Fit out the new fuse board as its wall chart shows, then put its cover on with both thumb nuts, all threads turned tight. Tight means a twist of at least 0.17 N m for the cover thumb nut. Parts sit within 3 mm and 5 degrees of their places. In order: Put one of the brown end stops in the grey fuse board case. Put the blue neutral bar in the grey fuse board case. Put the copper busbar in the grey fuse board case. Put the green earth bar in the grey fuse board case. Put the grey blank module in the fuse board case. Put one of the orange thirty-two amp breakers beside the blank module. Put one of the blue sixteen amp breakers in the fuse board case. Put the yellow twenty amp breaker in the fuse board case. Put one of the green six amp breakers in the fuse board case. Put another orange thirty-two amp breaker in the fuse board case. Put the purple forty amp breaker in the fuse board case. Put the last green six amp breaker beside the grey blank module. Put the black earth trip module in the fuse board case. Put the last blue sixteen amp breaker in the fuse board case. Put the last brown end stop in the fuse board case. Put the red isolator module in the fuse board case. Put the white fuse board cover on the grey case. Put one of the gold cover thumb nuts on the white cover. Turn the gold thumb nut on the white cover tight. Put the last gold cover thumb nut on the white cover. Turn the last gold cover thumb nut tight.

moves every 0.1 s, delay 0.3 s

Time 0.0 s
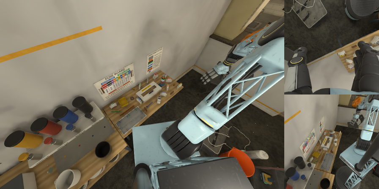C556 R665665401500600500401500484152t500408676i530590678m500590678r470590678e611532322

hold
Ri500503499r500503499
Ri500513494r500513494
Ri500520490r500520490
Ri500528483r500528483
Ri500522485r500522485
Ri500512491r500512491
Ri500506495r500506495
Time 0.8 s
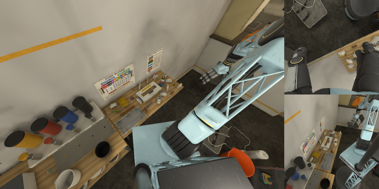C556 R665665401500600500401500484152t500408676i530606671m500590678r470606671e611532322

Ri500503497r500503497
hold
R497500501500503500500t500504500i500502498m500497500r500502498
R492500502501508500500t500507500m500493500
R483500505501517500500t500510500m500490500
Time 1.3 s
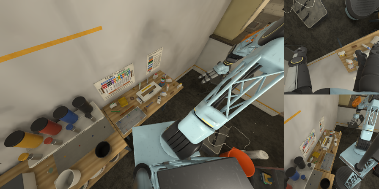C556 R665665401500600500401500484152t500407676i530622659m500590678r470622659e611532322

R474499508502528500500t500510500m500490500
R467499511503535500500t500510499m500490499
R463499511503539499500t500508499m500490499
R463500510503539499500t500507500m500490500
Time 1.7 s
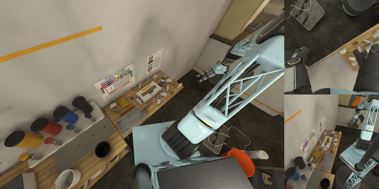C556 R660665403500600501400500502142t500416676i530622660m500581679r470622660e608531323

R463499511503539499500t500506500m500490500
R464500511502538499500t500507500m500489500
R465500511502538498500t500507500m500488500
R465500511502537497500t500508500m500488500
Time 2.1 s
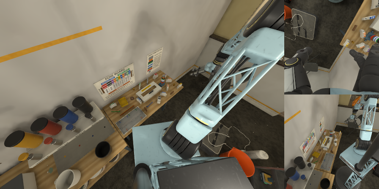C556 R646665407503600505416500554120t500425676i530622660m500569678r470622660e596526326

R466499511501536497500t500508500m500488500
R467499510501534498500t500509500m500495500
R469500510501534497500t500509500m500495500
R469500511500534497500t500509499m500497500
